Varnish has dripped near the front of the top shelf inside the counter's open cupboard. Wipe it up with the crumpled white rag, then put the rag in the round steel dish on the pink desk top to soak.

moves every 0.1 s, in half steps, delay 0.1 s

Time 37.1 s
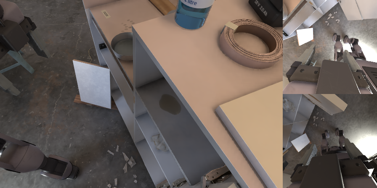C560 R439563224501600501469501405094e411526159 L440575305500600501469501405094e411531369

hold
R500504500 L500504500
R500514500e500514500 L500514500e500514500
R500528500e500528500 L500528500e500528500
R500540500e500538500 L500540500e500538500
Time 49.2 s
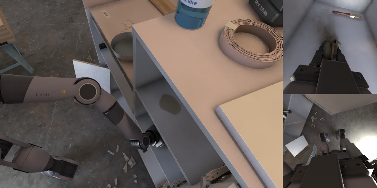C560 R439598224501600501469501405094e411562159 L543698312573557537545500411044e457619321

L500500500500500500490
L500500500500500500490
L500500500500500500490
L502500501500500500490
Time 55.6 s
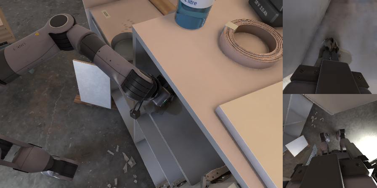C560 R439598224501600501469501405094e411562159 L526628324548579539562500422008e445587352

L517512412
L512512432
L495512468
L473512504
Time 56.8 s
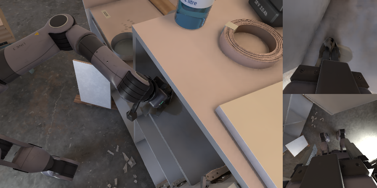C560 R439598224501600501469501405094e411562159 L524628323548579538562500422008e445588353

L553512430500500500500
L534512440
L512512475
L495512517
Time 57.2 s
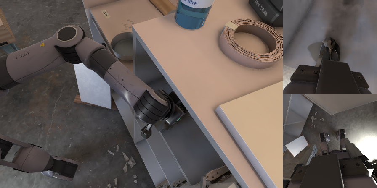C560 R439598224501600501469501405094e411562159 L533628311548578539563500422008e454587339

L475512553
L453512576
L445514571
L449514553
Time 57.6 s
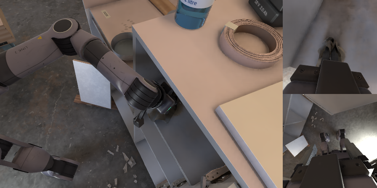C560 R439598224501600501469501405094e411562159 L526628321550578538562499421008e448587348

L466514517
L483514476
L504514439
L523514414
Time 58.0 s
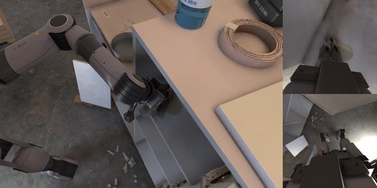C560 R439598224501600501469501405094e411562159 L521628321549578539563500422008e444588353

L537514422
L541512445
L526512482
L505512519
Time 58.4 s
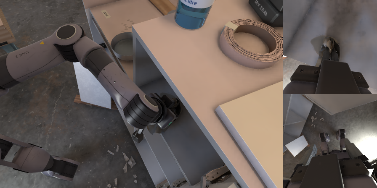C560 R439598224501600501469501405094e411562159 L528628308548579539563500422008e453587341

L491512561
L483512592
L480512589
L482514568
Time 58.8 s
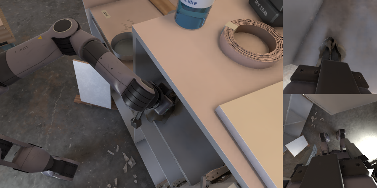C560 R439598224501600501469501405094e411562159 L525628321549579538562499422008e448588348

L500514532
L522514498
L538514459
L540514425
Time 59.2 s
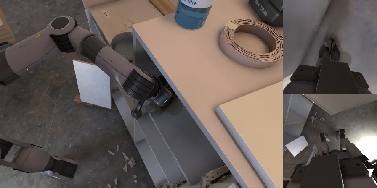C560 R439598224501600501469501405094e411562159 L527628324548579539563500422008e446589352

L526514416
L509514426
L501514453
L500514478
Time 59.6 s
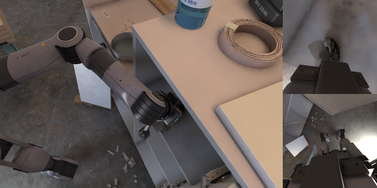C560 R439598224501600501469501405094e411562159 L531628310549578539563500422008e454588340

hold
hold
hold
L500514504500502500500
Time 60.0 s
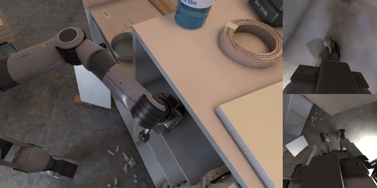C560 R439598224501600501469501405094e411562159 L531628309549578539563500422008e454588338

L500512528507500494500
L491512557511500489500
L469510578513498488500
L457510582513498488500
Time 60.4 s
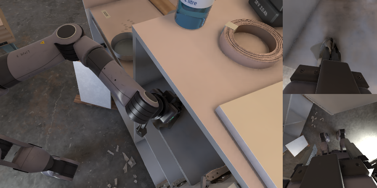C560 R439598224501600501469501405094e411562159 L530628315555573542562499421008e452588343

L470510572514498486500
L490510543513498490500
L506512502508498497500
L525512465
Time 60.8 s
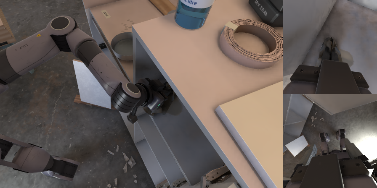C560 R439598224501600501469501405094e411562159 L525628326561563548562499422008e444590354

L549512435
L557512430
L550512442
L535512471
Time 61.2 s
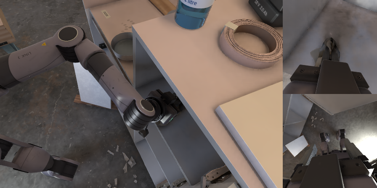C560 R439598224501600501469501405094e411562159 L534628315560562550563501422008e452589343

L519512512
L499512551
L477512581500500500500
L461512584
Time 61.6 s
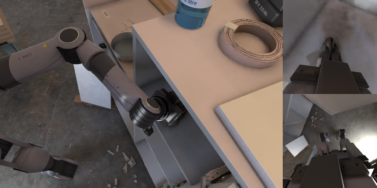C560 R439598224501600501469501405094e411562159 L536628319562562548562500421008e453590342

L456512564
L465512529
L485512490
L504512452
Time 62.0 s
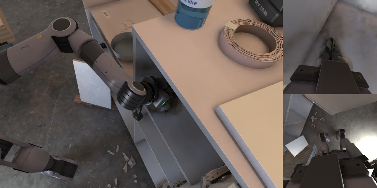C560 R439598224501600501469501405094e411562159 L529628329562562548562499422008e444591353

L515514418
L522512412
L522512427
L512512459
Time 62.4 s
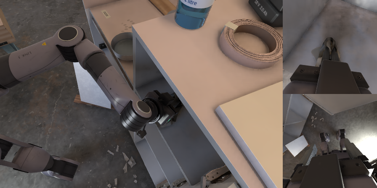C560 R439598224501600501469501405094e411562159 L532628314561562550563500422008e452590344

L490512498
L474512535
L467512573
L474512589
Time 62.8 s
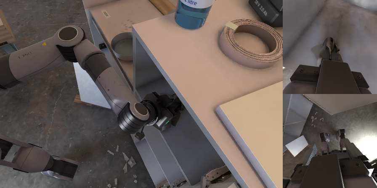C560 R439598224501600501469501405094e411562159 L530628316562562548562499421008e452590344

L487512578
L504512549
L523512511
L542512474
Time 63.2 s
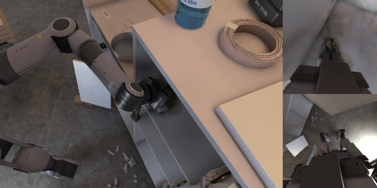C560 R439598224501600501469501405094e411562159 L528628328562562548562499422008e444591354

L554512439
L549512425
L530512430
L508512458
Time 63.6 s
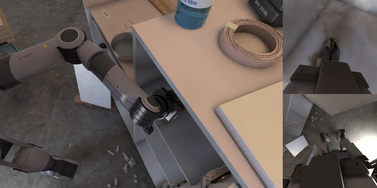C560 R439598224501600501469501405094e411562159 L538628317561562550563500422008e453591342

L488512497
L470512533
L449512564
L443512574
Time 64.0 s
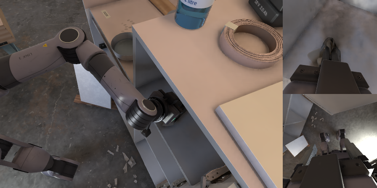C560 R439598224501600501469501405094e411562159 L534628318562562548562499421008e452591342

L452512563
L469512531
L485512490
L503514454
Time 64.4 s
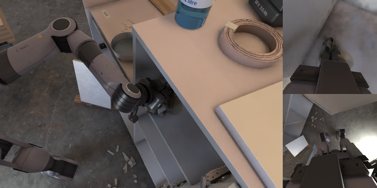C560 R439598224501600501469501405094e411562159 L526628327562562548562499422008e444591354

L527512425
L543512422
L547512439
L538512463
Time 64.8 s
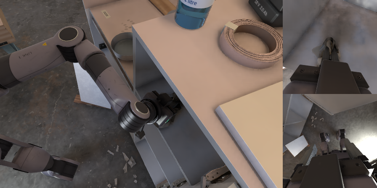C560 R439598224501600501469501405094e411562159 L531628314561562550563500422008e451591344

L522512483
hold
L503512497
hold
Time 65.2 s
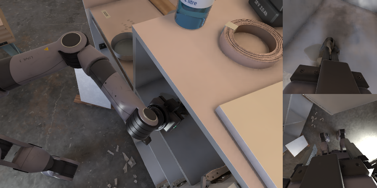C560 R439598224501600501469501405094e411562159 L535628311561562549563500422008e455591338

hold
L505512504
L514512529504502495500
L519510561511502489500
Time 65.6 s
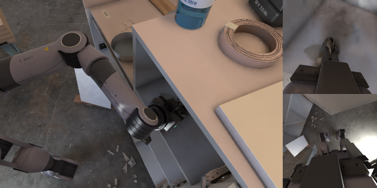C560 R439598224501600501469501405094e411562159 L536628311562562549562500422008e455591338

L503510587511500487500
L484510590511500489500
L475510576507500494500
L478510550
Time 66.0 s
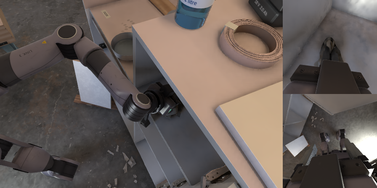C560 R439598224501600501469501405094e411562159 L535627327569551552561499421008e449592348

L496512509
L515512474501498503500
L528512440
L529512419
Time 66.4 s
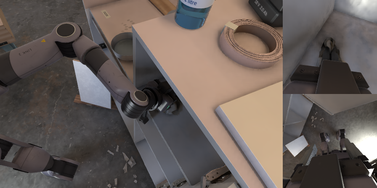C560 R439598224501600501469501405094e411562159 L535627327568550553562500421008e447593350

L524512423
L510512446
L491512484
L473512520
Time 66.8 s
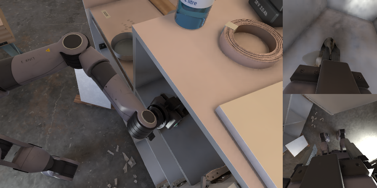C560 R439598224501600501469501405094e411562159 L539627314568550553562500421008e454593339

L459512555
L457512578
L469512574
L486512552
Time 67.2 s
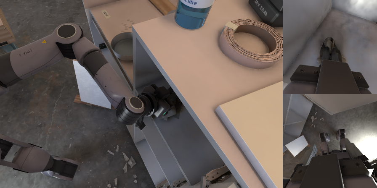C560 R439598224501600501469501405094e411562159 L531627325569550552561499420008e448593349

L505512515
L523512479
L543512446
L549512429
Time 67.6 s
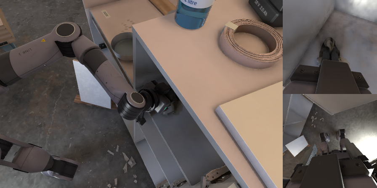C560 R439598224501600501469501405094e411562159 L533627326568550553562500421008e447593351

L541512434
L528512455
L511512494
L492512531
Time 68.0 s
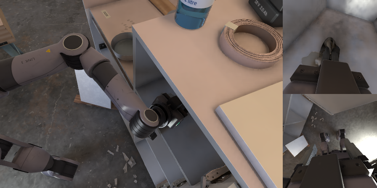C560 R439598224501600501469501405094e411562159 L541627315568550553562500421008e455593339

L473512564
L459512576
L459512568
L466512543
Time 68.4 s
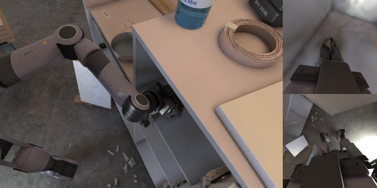C560 R439598224501600501469501405094e411562159 L535627327569550552560499420008e448593348

L483512504
L502512468
L517512434
L528512417
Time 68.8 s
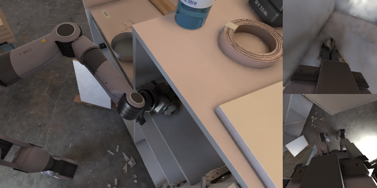C560 R439598224501600501469501405094e411562159 L533627326568550553562500421008e446593351

L532512429
L528512451
L515512474
L507512488
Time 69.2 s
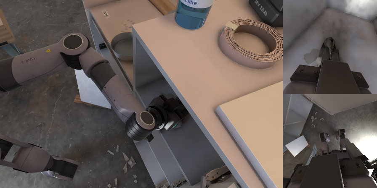C560 R439598224501600501469501405094e411562159 L538627313568550554562500421008e454593339

L502512494
hold
hold
L489512496496500505500
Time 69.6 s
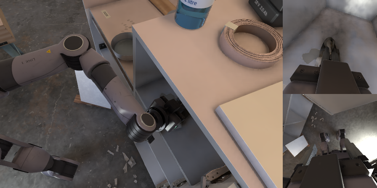C560 R439598224501600501469501405094e411562159 L539627313568550553562500421008e455593338

L455512495491500512500
L430514514489500517500
L440514556488500521500
L460516585488498521500
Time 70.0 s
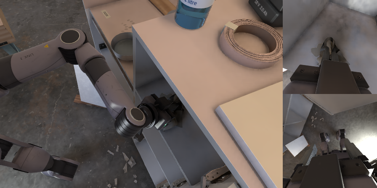C560 R439598224501600501469501405094e411562159 L529627314566557550561499421008e452593344

L474516582486496520500
L489516551488498519500
L513516510488498519500
L533516470488498519500
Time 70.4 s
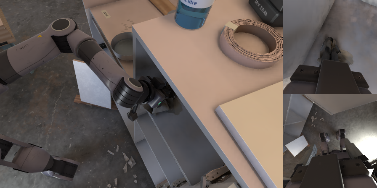C560 R439598224501600501469501405094e411562159 L525628327558569544561499421008e443592355

L545516429486500518500
L539516410487500516500
L524516417490500515500
L505516444491502512500
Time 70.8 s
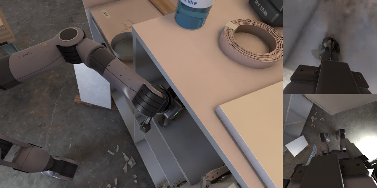C560 R439598224501600501469501405094e411562159 L533628314548579539563500422008e452591342

L484514487
L464514531
L445514569
L442514583500498504500
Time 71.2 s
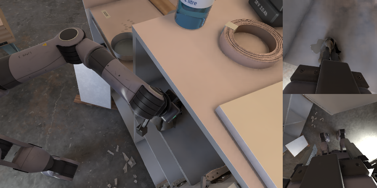C560 R439598224501600501469501405094e411562159 L528628313547581535561499421008e452591342

L455514572
L474514544
L495514502
L515514463
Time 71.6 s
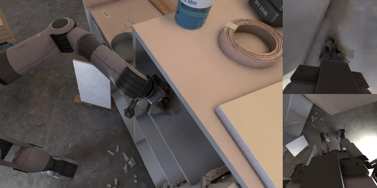C560 R439598224501600501469501405094e411562159 L521628324547581535562499421008e443592354

L539514427
L554514416
L552514432
L540514464
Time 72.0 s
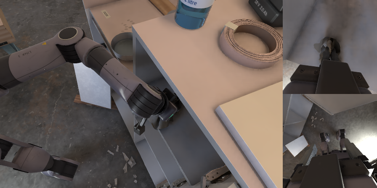C560 R439598224501600501469501405094e411562159 L529628311545581537563500422008e452591343

L520514510
L498514549
L479514586
L466514594
